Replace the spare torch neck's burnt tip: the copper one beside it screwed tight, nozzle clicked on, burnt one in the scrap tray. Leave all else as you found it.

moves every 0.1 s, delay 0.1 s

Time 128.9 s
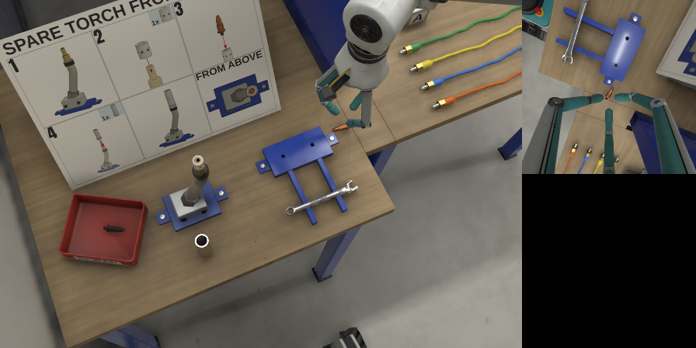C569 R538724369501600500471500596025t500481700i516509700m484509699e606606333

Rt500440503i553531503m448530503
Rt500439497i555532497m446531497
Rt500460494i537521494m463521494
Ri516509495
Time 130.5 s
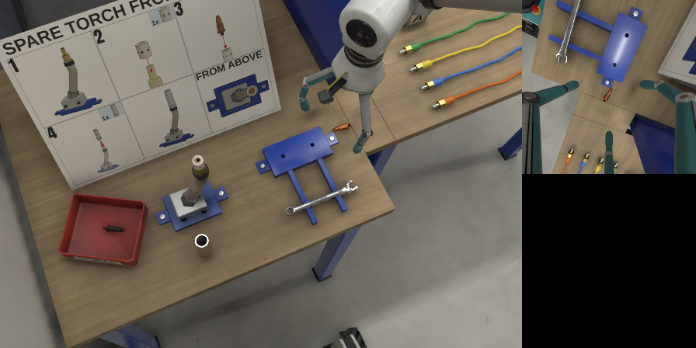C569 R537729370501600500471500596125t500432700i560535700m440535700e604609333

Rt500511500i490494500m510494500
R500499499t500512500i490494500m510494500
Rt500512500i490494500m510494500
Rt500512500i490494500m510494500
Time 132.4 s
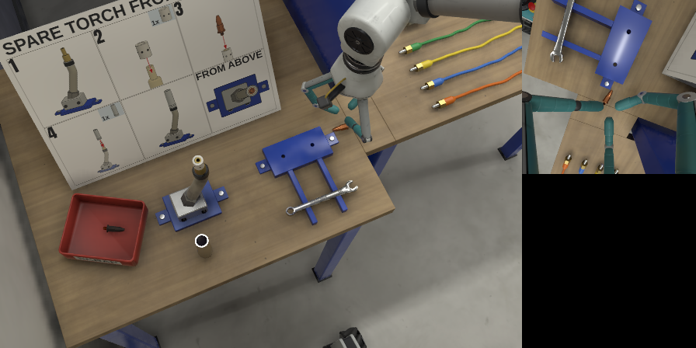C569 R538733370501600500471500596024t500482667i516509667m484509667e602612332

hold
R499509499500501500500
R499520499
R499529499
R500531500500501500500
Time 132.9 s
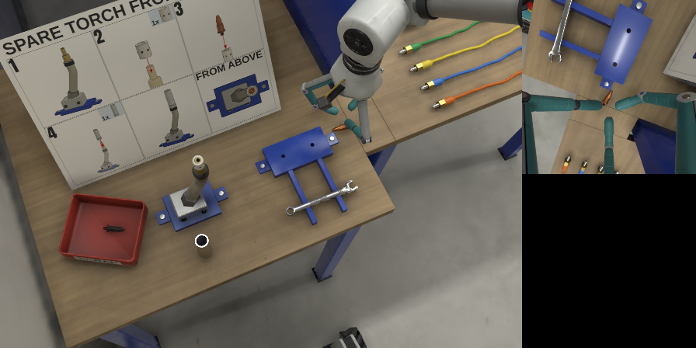C569 R537736370501600499472501596024t500481667i516509667m484509667e600615331

R500526500
R500519499
R500514498
R500510499
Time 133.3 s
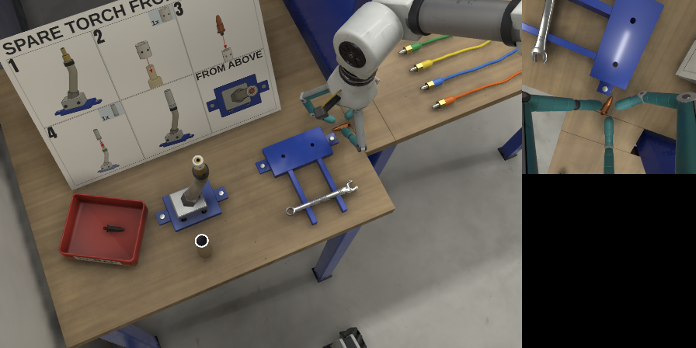C569 R538744370501600499473501596024t500481667i516509667m484509667e597619330

R500507498
hold
hold
R499499499
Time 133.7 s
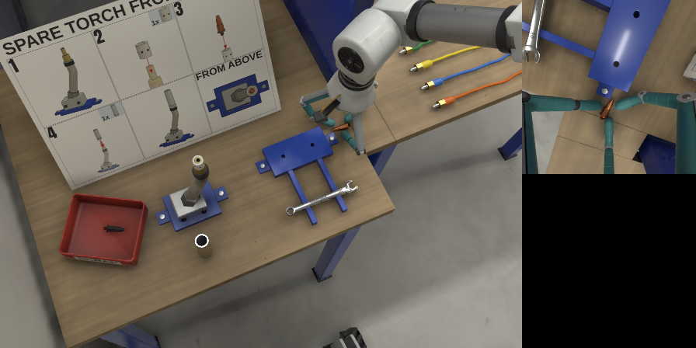C569 R538747370500600499473501596024t500481667i516509667m484509667e596621329

Rt500503500i498499500m502499500
Rt500505500i496498500m504498500
Rt500505500
Rt500505500i496498500m504498500
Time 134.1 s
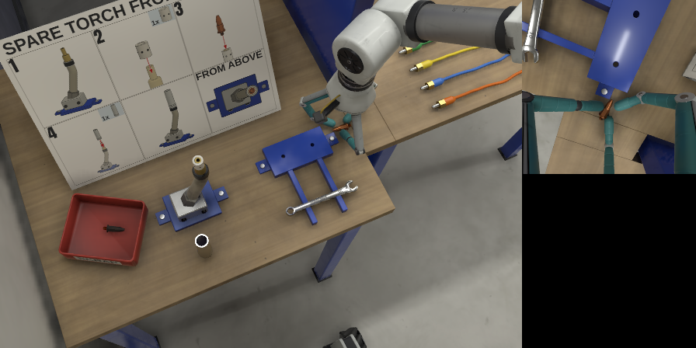C569 R537747370500600499473501596016t500486667i513507667m487508667e596621329

Rt500501500i496498500m504497500
Ri500499500m500499500
Rt500503498i498498498m501499499
Rt500506496i496497497m503498497
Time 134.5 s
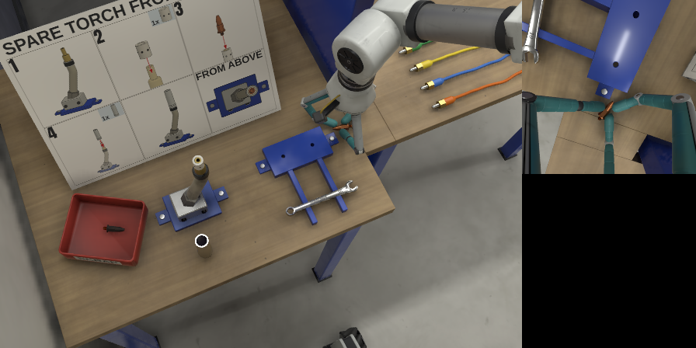C569 R537747370500600499473501596013t500486668i511507667m489506667e596621329

hold
Rt500505498i496496498m504497498
Rm502497499
hold
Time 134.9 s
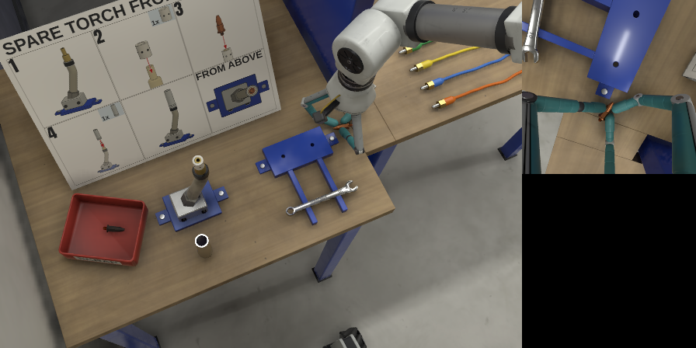C569 R537747370500600499473501596010t500488667i509507667m492506666e596621329

hold
Rt500503498i498497498m501498499
Rt500501500i499499500m500499500
Rt500499500i501500500m499500500
Rt500499500i501501500m499501500
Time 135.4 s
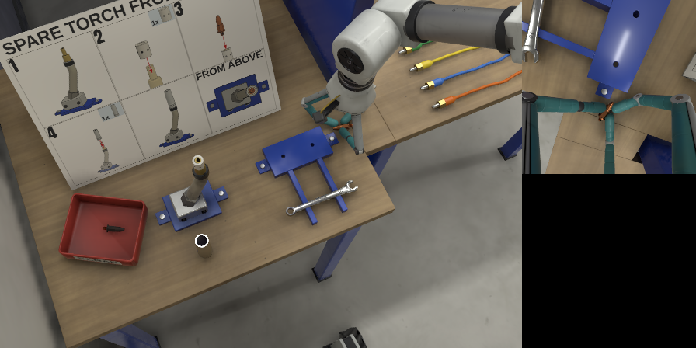C569 R537747370500600499473501596011t500487667i509507667m491507666e596621329

Rt500498500i502501500m498501500
Rt500498500i503501500m498501500
Rt500497500i503501500m497501500
Ri503501500m497501500
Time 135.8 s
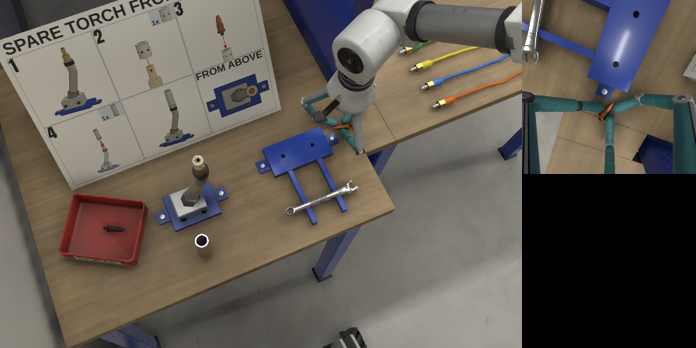C569 R537747370500600499473501596017t500484667i512508667m489508666e596621329

Rm497501501
Ri502500500
hold
hold
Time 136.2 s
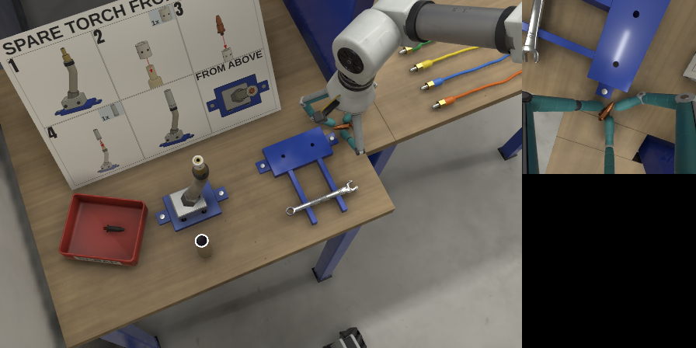C569 R537747370500600499473501596021t500483667i515509667m486509667e596621329

R501499500501503500500t500499500m499500500
R503499500501506500500
R503500501500506500500
R503500500500505500500
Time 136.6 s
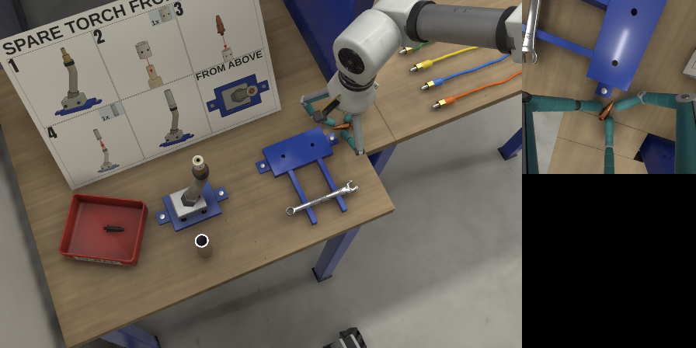C569 R538747371500600500477500597022t500482667i515508667m485509667e597621329

hold
hold
Rt500500501
hold
Rt500504501i496498500m504497500
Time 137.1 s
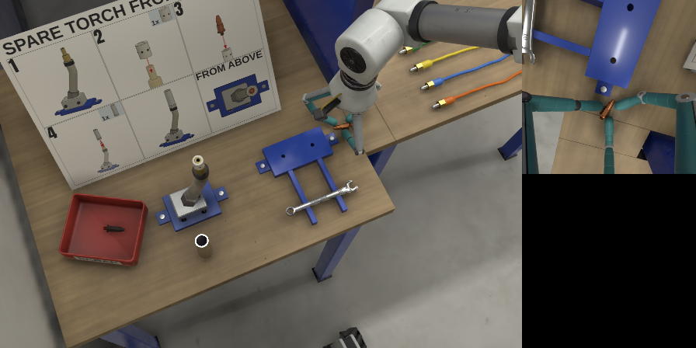C569 R538747371500600500479500598022t500483667i515508667m485509667e597621329

hold
Rt500505500i496498500
Rt500499500i496498500m499500500
Rt500501499i499499499m502499499
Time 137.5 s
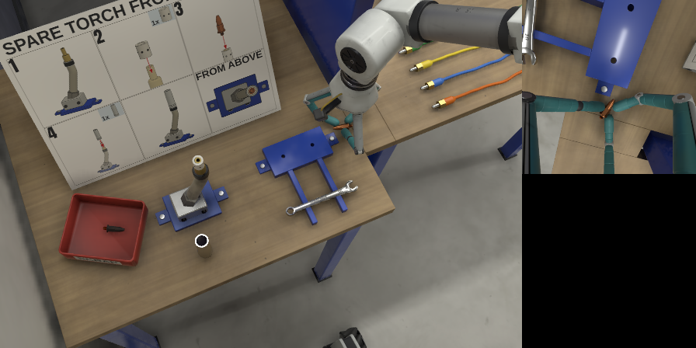C569 R539747371500600500479500598014t500486667i511507667m488507668e597621329

Rt500504498i497497498m505497497
Rt500505498m506496497
Rt500505498i497497498
Rt500505498
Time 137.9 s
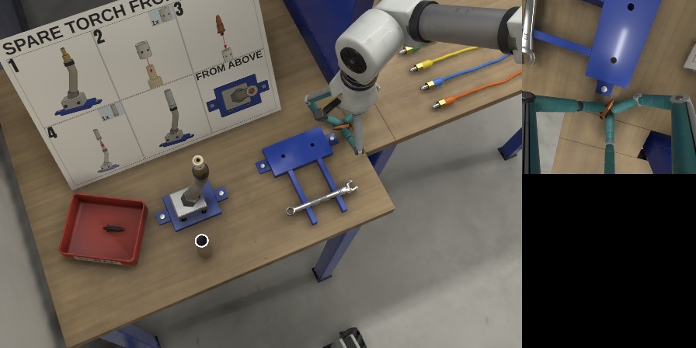C569 R539747371500600500479500598010t500487667i509506666m491507666e597621329

Ri497497498m502497499
hold
hold
R499495499
R499490499
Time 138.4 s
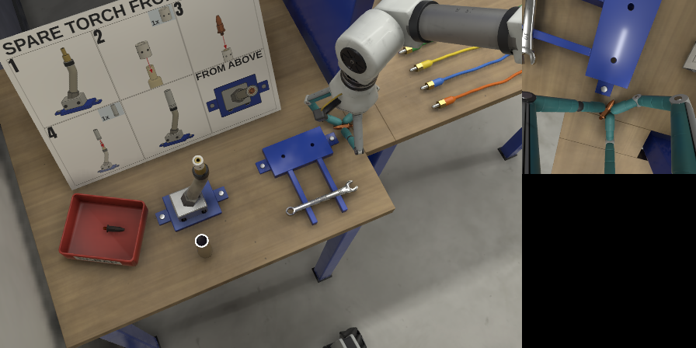C569 R539747371500600500479500598008t500487667i507506665m493506665e597621329

R499479499
R499468499
R500459499
R499454498500500501500
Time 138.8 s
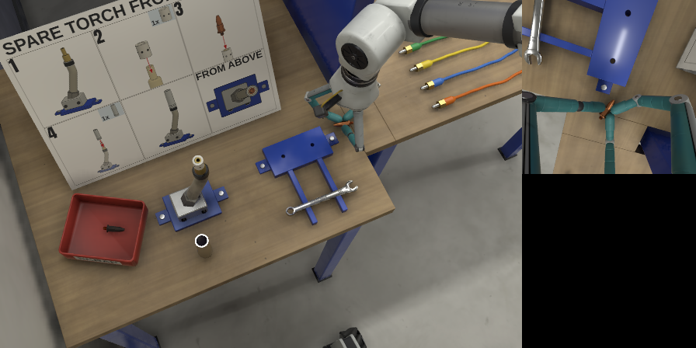C569 R538741371500600500479500598008t500487667i507506665m493506665e600616331

R494450493501503505500
R487448487502506510500
R480446478503510516500
R473444472504513522500e551475493
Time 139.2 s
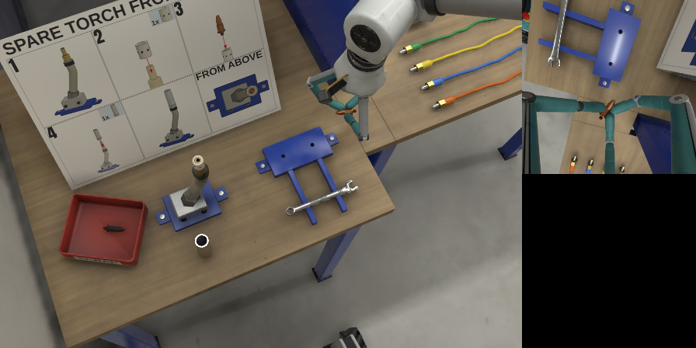C569 R536727369495600502482498598008t500487667i507506665m493506665e610608332

R468444468504515526500i499497500
R465446465503515529500
R462450464503514531500
R460455464503512533500
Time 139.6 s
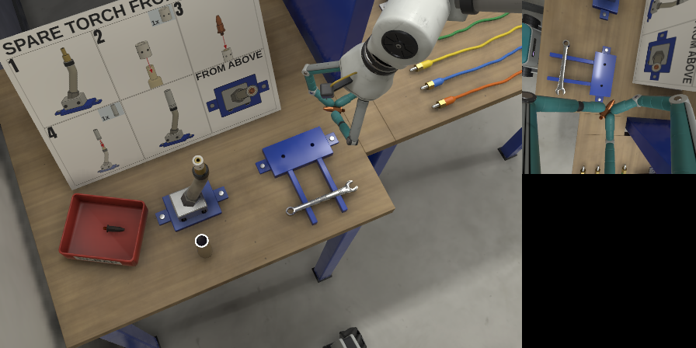C569 R525711361470595509499490600008t500487667i507506666m493506665e625602329

R458461463504509535500
R456466463505507537500
R454469462505505538500
R453471461505504538500i500496499
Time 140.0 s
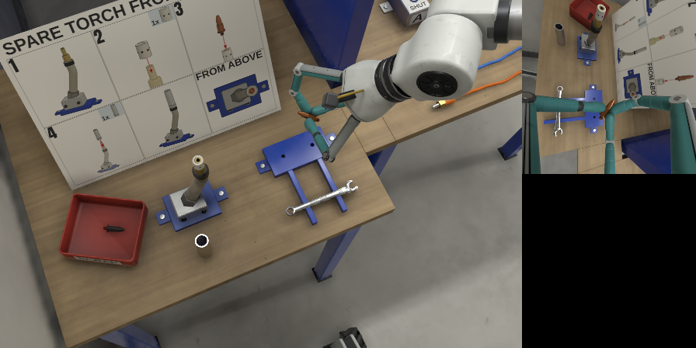C569 R511698351440578517513488598008t500487667i507506666m493506665e635606323

R454472462505503537500
R455474462505503536500
R455475464504502536500
R455476465504502536500
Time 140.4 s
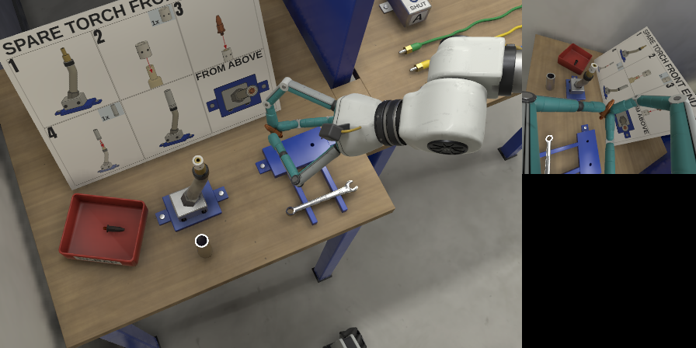C569 R495688341416549523521490597008t500487667i507505666m494506665e638624313

R457481472505502535500
R459489479505502532500
R464499489505502527500e470549474
R467508498505501523500e463536488
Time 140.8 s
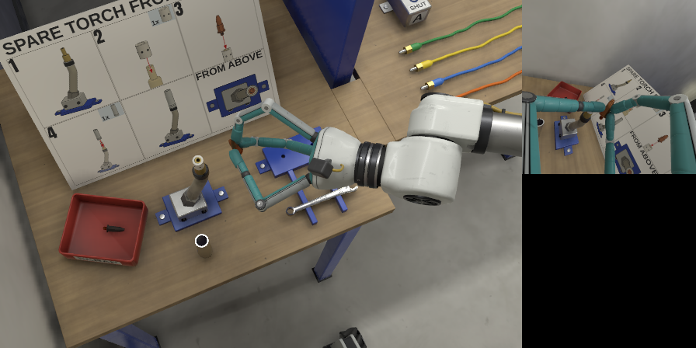C569 R481681333405516525525494597008t500487667i507505666m494506665e633644300

R469515504505501520500t500504498i501497499m499498500e458528496
R469518506505501519500i501498499m498498500e454524500
R475514504504501515500e461518501
R484509502
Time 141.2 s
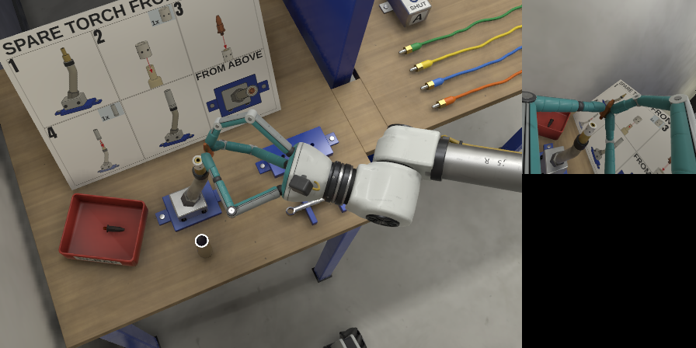C569 R472684334404494526527495596008t500487667i507506666m493506666e620652300

Ri501497500
hold
R499499498501500500500
hold
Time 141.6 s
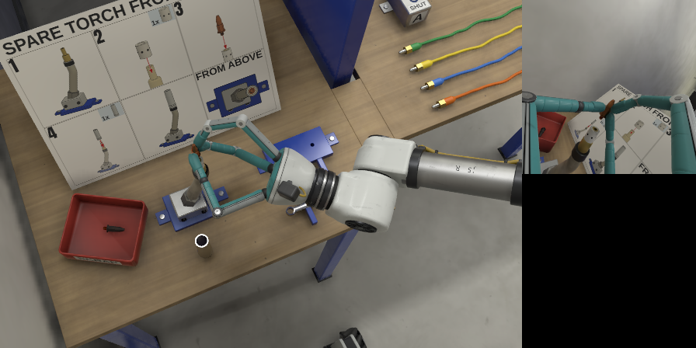C569 R469685335404488527527495596009t500487667i508506666m493506666e617654300

hold
R500502499
R500507500501500499500
R500510500502500499500e496498504
R500510500e495498506
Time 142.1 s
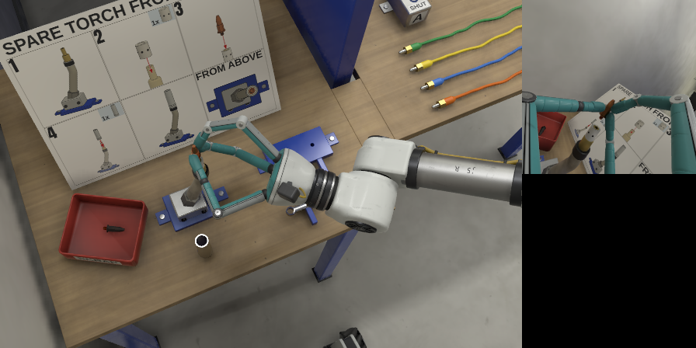C569 R469686335404489527527494596009t500487667i508506666m493506666e617654300

R500509499e496498506
R500507499e497499503
R500506498e498500501
R500504499
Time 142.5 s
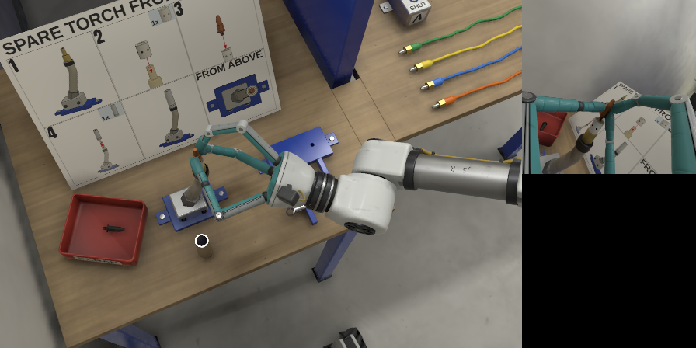C569 R469689335404488526527493596009t500487667i508506666m493506666e615654301

R500504499
Rt500505498m500497500
R499500498500503500500t500504499i499498500m501498500
R499500498500506500500i498498499
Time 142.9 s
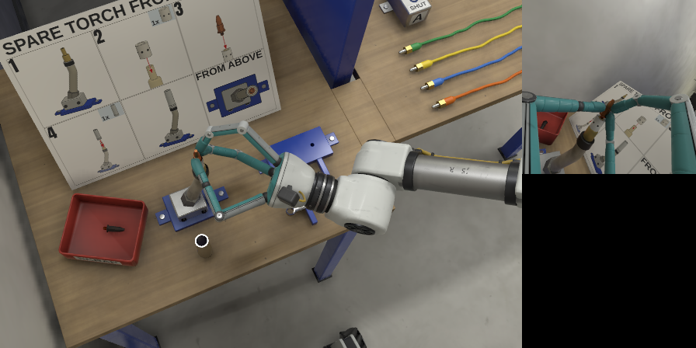C569 R469690335404488526527493596009t500487667i508506666m493506666e615654301

R499500498500510500500t500505498i497497499m501497499
R499500498500511500500t500505497i497497498
R499500498500512500500m501496498
R499500499500513500500
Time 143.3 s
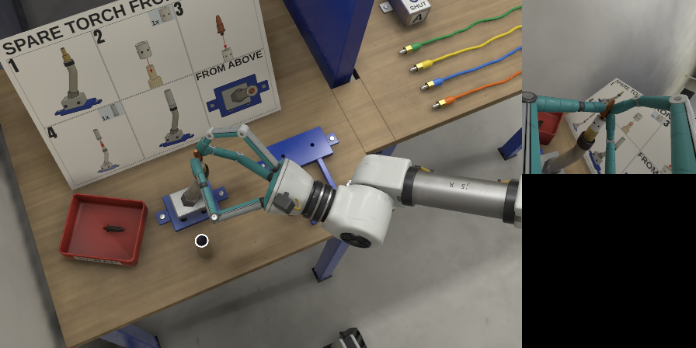C569 R469690335407489536537493593007t500488666i507506666m494506666e615659293

R499500499500513500500t500504498
R500500499500513500500i498496499
R500499499501511500500
R500497499
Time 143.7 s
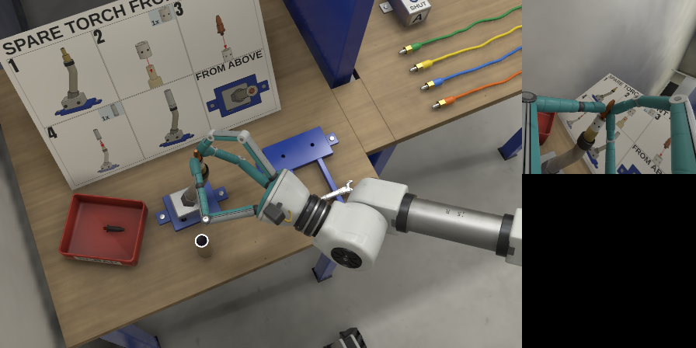C569 R470690336413489547548493587007t500488666i507506666m494506666e614666282

R500495499
R499493499t500504499i499497499
R499493499i500497499
hold
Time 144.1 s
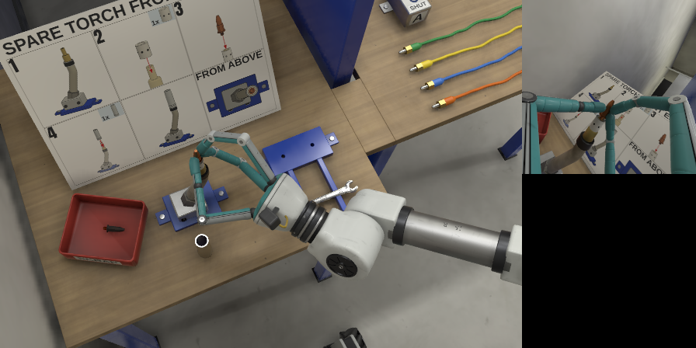C569 R470690336414489550551492586007t500487667i506506666m493506666e614668279

Rt500505498i501496499
hold
hold
hold
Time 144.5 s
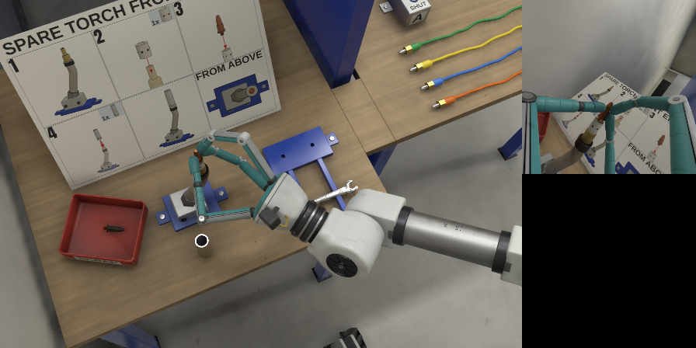C569 R470688336414488550551492585007t500488667i505506666m493506665e614668279

Rt500504498
Rt500502499i500498499m501499499
Rt500499500i500501500m500500501
Ri501501500m499501500
Rt500498500i502501500m498501500
Rt500498500i503501500m497501500
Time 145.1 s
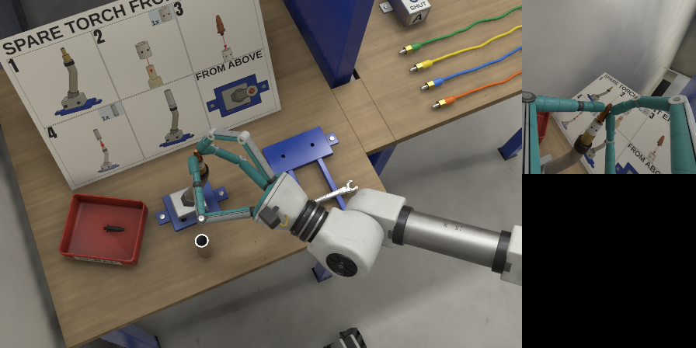C569 R470688336414488550551492585010t500486667i506507666m492507665e614668279

Rt500496500i504502500m496501500
Rt500496500i507503501m494502501
Rt500498500i507502501m495502501
Ri505501501
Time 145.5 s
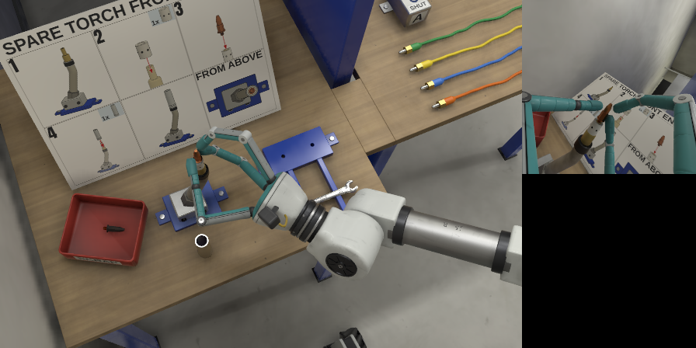C569 R470688336414488550551492585021t500482667i513509666m486509666e614668279

Ri503500501m498500501
R504498496
R510497493
R514493490499500498500
R515488489498500497500
